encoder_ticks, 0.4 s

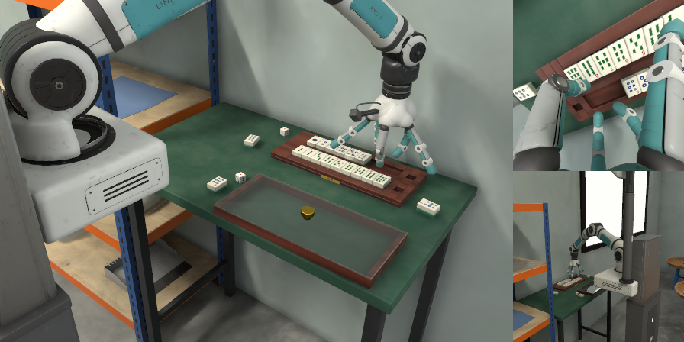R joints 16 60 67 1 53 -31, 707 -183 63, 1 1 -100, 97 24 1, 50, tips 0 -34 146, 111 -36 131, 20 27 147, -19 26 146, -111 -36 131. Torso joints 697. Base. Camera -209 -632 612, 63 58 -52, 68 -73 1
2232,2726,2816,2061,2648,1699,50,0,-34,146,111,-36,131,20,27,147,-19,26,146,-111,-36,131,697,0,0,2048

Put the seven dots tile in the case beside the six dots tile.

2338,2745,2785,2050,2661,1149,50,0,-34,146,111,-36,131,20,27,147,-19,27,147,-112,-36,129,697,0,0,2048
